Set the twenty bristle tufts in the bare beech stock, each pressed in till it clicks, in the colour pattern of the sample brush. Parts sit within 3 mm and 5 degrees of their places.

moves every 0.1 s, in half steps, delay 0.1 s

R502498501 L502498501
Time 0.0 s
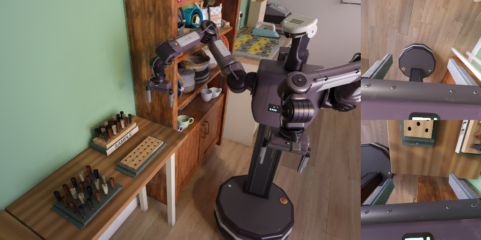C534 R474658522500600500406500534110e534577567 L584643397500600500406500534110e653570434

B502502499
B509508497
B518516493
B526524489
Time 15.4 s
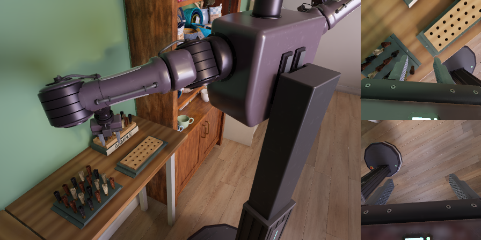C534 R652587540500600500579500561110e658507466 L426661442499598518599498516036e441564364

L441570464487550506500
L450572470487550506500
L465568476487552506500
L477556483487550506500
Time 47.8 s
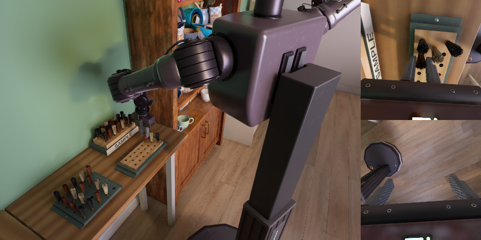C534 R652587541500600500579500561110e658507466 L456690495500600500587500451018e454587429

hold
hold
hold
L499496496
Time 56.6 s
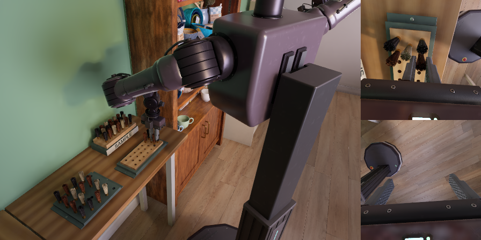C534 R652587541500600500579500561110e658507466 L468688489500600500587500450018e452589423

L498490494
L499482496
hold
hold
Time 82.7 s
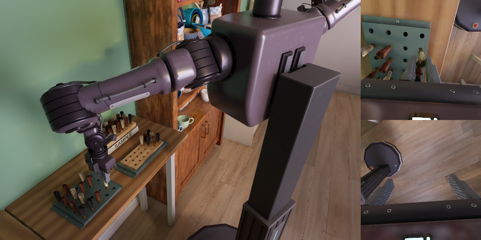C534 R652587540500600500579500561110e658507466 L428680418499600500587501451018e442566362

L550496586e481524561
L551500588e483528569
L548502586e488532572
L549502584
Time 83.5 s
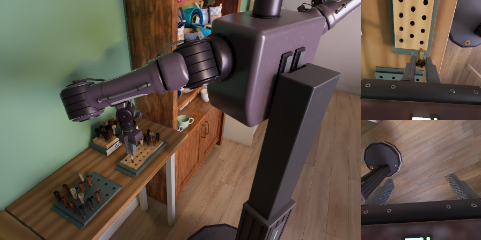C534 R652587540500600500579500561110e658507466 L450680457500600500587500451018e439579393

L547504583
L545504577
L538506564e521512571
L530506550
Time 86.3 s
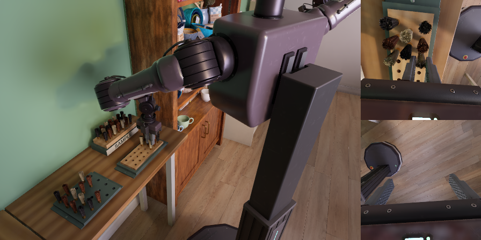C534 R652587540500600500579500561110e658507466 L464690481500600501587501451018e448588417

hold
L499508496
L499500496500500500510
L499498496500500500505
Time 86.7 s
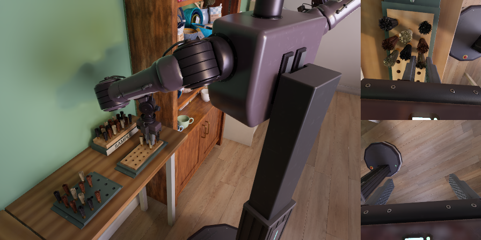C534 R652587541500600500579500561110e658507466 L464690481500600500587500451018e448588417

hold
hold
hold
hold
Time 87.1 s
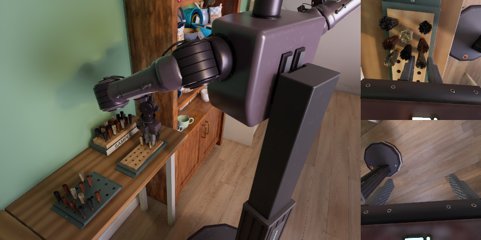C534 R652587540500600500579500561110e658507466 L464690481500600500587500451023e448588416

L499496496
L499480498
L499460496
L495438491
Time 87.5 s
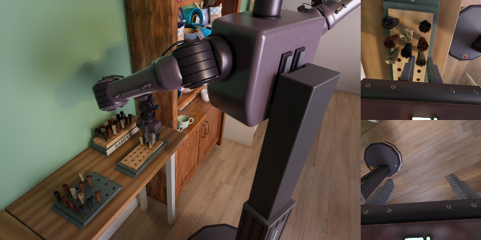C534 R652587541500600500579500561110e658507466 L464685481500600500587500451023e446586415

L485428481500500500506
L460446459
L437476434e473470439
L423498423
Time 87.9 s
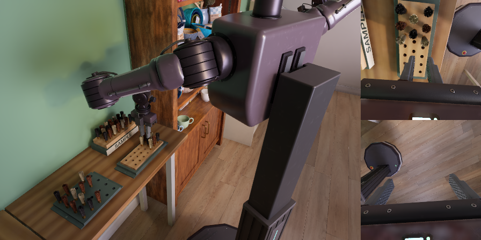C534 R652587541500600500579500561110e658507466 L456674473499600500587501451023e441579405

L421506422
L422510419
L423508423
L423510423
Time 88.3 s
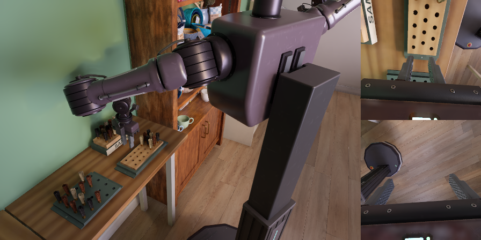C534 R652587540500600500579500561110e658507466 L438676456500600500587500451029e438575389

L423510421
L421510422
L423510421
L426514425
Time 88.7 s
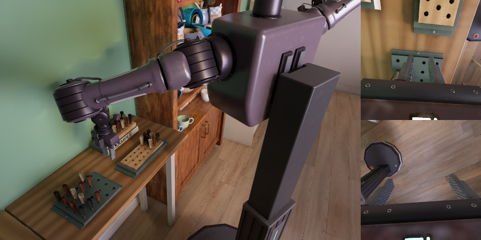C534 R652587540500600500579500561110e658507466 L421678439500600500587500451029e438572377

L429516430e501490481
L443520443e500492492
L455522456
L474522472
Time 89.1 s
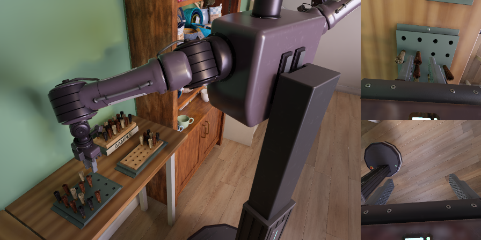C534 R652587540500600500579500561110e658507466 L407684426500600500587500451029e439571374

L490520486
L498512494
hold
hold
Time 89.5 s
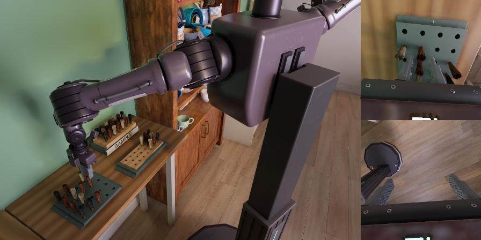C534 R652587540500600500579500561110e658507466 L406686425500600500587500451029e439572375

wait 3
L502498499
L502498501
hold
hold
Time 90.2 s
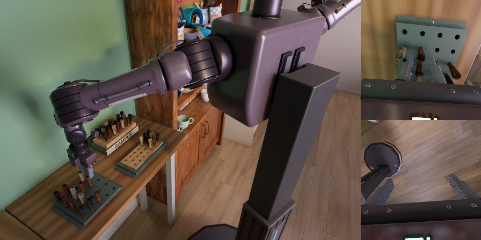C534 R652587540500600500579500561110e658507466 L406686425500600500587500451029e439572375

hold
L501514498
L499528496
L501526496
L499518498
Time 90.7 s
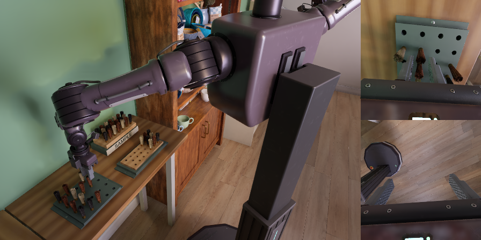C534 R652587540500600500579500561110e658507466 L406690425500600500587500451029e439574377

L501510498
L504504499
hold
L501500498500500500471
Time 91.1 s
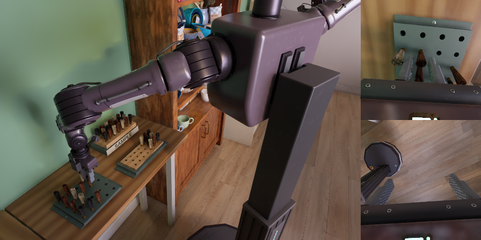C534 R652587540500600500579500561110e658507466 L406692425500600500587500451029e439575378

hold
hold
hold
L500498500
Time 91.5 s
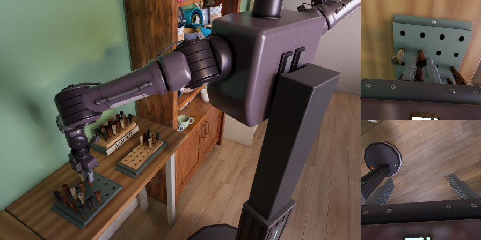C534 R652587540500600500579500561110e658507466 L406692425500600500587500451018e439575378

hold
L501496498
L501480498
L504460501
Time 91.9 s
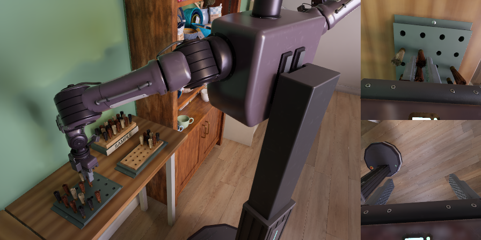C534 R652587540500600500579500561110e658507466 L406690425500600500587500451018e439574377

L517446518
L535444536
L555460558
L568482575
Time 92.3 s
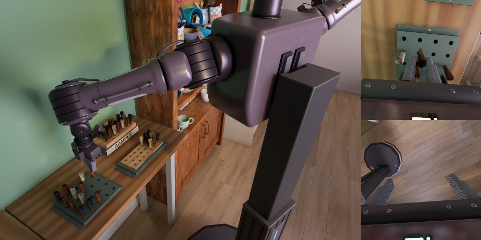C534 R652587540500600500579500561110e658507466 L413680433500600500587501451018e438571375

L574496582
L574500584e497518557
L574502582e499518565
L573500580
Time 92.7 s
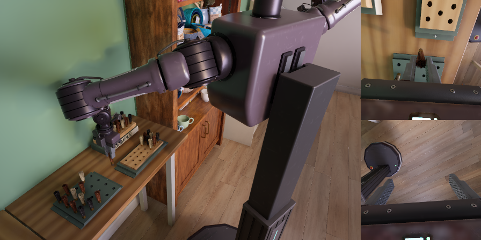C534 R652587541500600500579500561110e658507466 L429680452500600500587500451018e438575387

L575500579
L573502580
L571502578
L567502573
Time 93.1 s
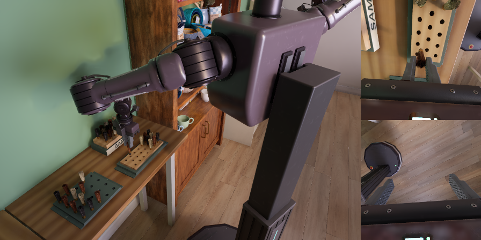C534 R652587540500600500579500561110e658507466 L446680470500600500587500451018e440580402

L556504562
L546506548
L528512528
L514516513
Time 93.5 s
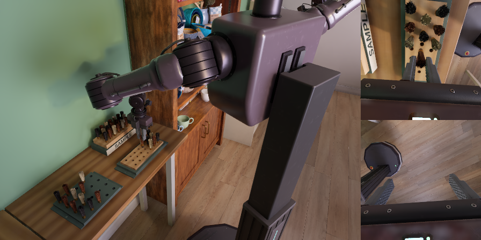C534 R652587541500600500579500561110e658507466 L456682481500600500587500451018e445584413

hold
L499502498
hold
hold
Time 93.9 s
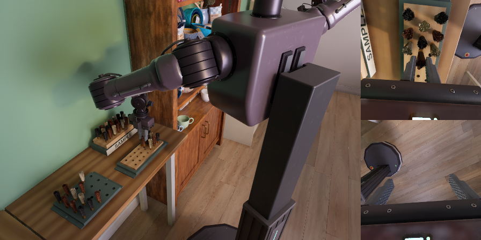C534 R652587540500600500579500561110e658507466 L456683482500600500587500451018e446585414

L499506496e500496508
L499512496
L499514498
L501514496
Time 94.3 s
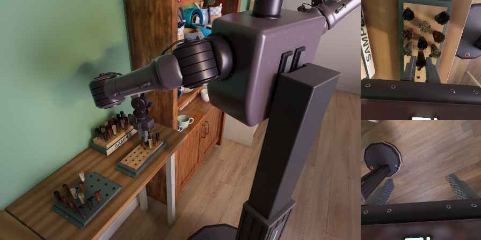C534 R652587541500600500579500561110e658507466 L456686482500600500587500451018e446585415

L501516496
L499518498
L499520498
L499522496
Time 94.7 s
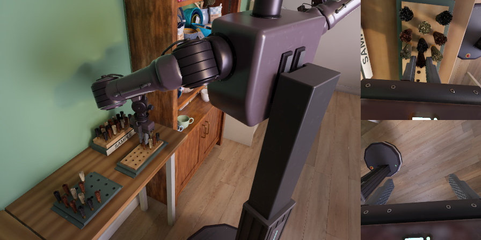C534 R652587540500600500579500561110e658507466 L456689482500600500587500451018e447586416

L498524494
hold
hold
hold
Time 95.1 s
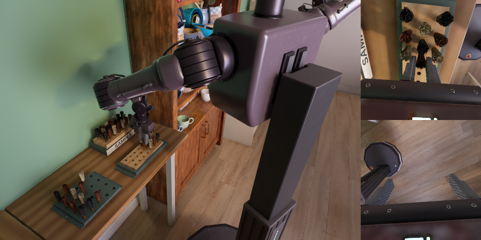C534 R652587540500600500579500561110e658507466 L456690482500600501587500451018e447587416

L500508494
L500500494498500501510
L500498494498500501505
L501498496500500500500
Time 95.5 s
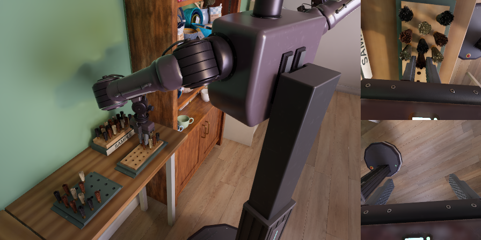C534 R652587541500600500579500561110e658507466 L456690482500600500587500451018e447587416

hold
hold
hold
L499496498
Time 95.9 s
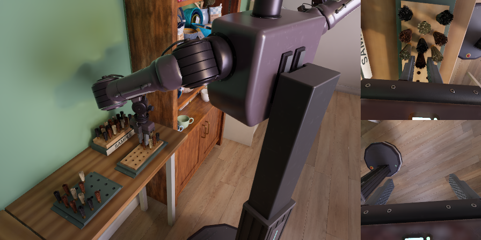C534 R652587540500600500579500561110e658507466 L456690482500600500587500451023e447586416

L499482498
L499464496
L498442492
L493432483500500500506
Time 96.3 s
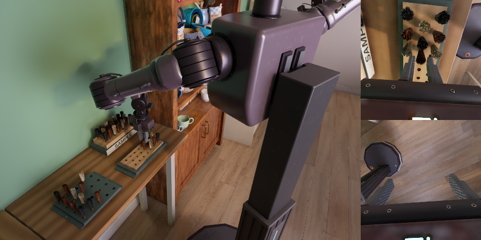C534 R652587541500600500579500561110e658507466 L456682481500600500587500451023e445584414

L480448456
L468472426
L462494411
L459506408
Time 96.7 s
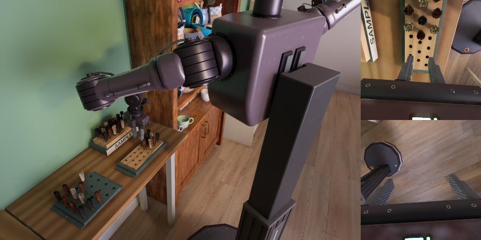C534 R652587540500600500579500561110e658507466 L450675468499600500587500451029e439579400

L459512410
L459512410e493476427
L459512410
L461510409
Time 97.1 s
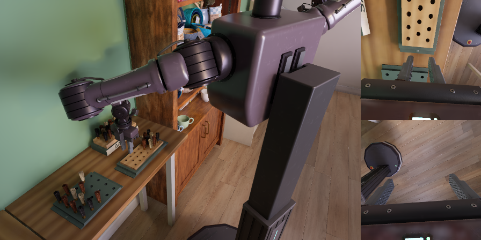C534 R652587540500600500579500561110e658507466 L441677448500600500587500451029e438574382

L461510407
L459512408
L459512410
L459512410
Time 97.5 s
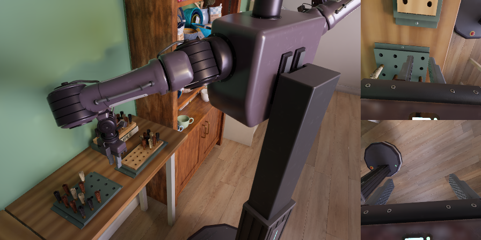C534 R652587540500600500579500561110e658507466 L431680428500600500587500451029e440569367

L462512411
L463512417
L469512430
L477514444
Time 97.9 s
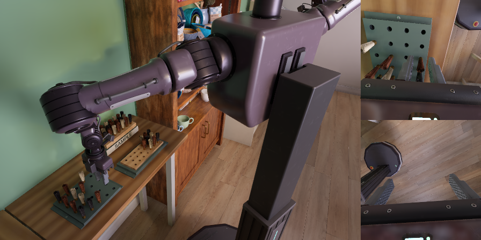C534 R652587540500600500579500561110e658507466 L423683410500600500587500451029e443564358

L484516465
L493514481
L498508492
hold
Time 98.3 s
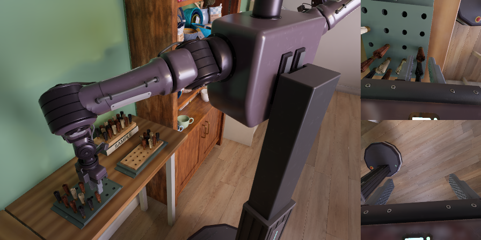C534 R652587540500600500579500561110e658507466 L421686405500600500587500451029e444564357

hold
hold
L501514498
L501528498
L499526498
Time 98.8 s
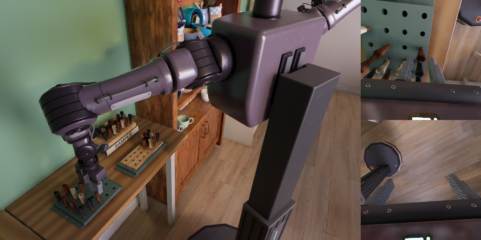C534 R652587540500600500579500561110e658507466 L421688405500600500587500451029e443566358

L499518498
L501510498
L502504499
hold
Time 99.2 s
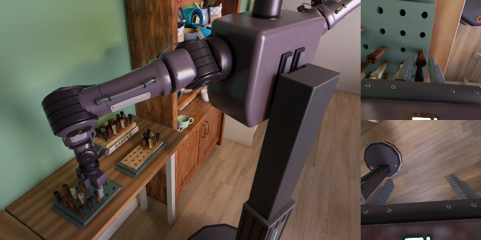C534 R652587540500600500579500561110e658507466 L421692405500600500587500451029e443567360

hold
L501500498500500500471
hold
hold
hold
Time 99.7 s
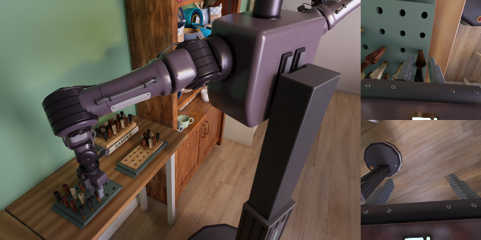C534 R652587540500600500579500561110e658507466 L421692405500600500587500451028e443567360

hold
hold
L502496499
L502480499
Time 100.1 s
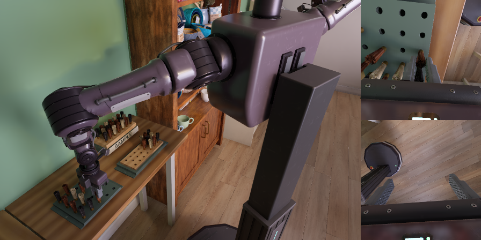C534 R652587540500600500579500561110e658507466 L421692405500600500587500451018e443567359

L501462502
L506446513
L513440532
L524458560
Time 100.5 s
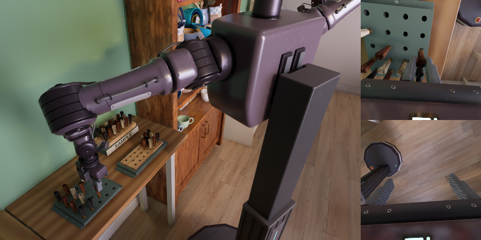C534 R652587540500600500579500561110e658507466 L422681409500600500587500451018e444563356

L533482584e481516544
L535498598
L533500599
L536502596
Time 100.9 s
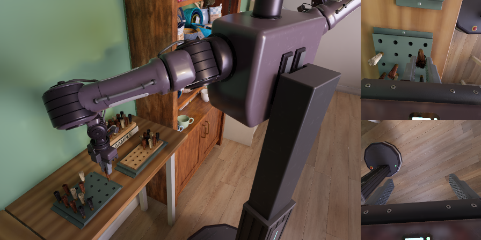C534 R652587541500600500579500561110e658507467 L429679429500600500587500451018e440569368

L538502595
L536500594
L536500594
L534500596
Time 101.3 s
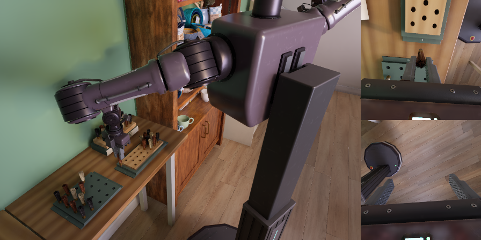C534 R652587540500600500579500561110e658507466 L437680451500600500587500451018e438576385

L535502598
L535504592
L532504587
L526504574
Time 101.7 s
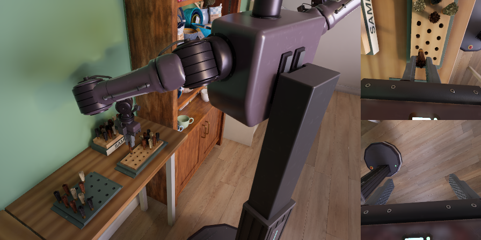C534 R652587541500600500579500561110e658507466 L445681472500600500587500451018e441581405

L521506556e519506561
L513510534
L507512517
L503508505
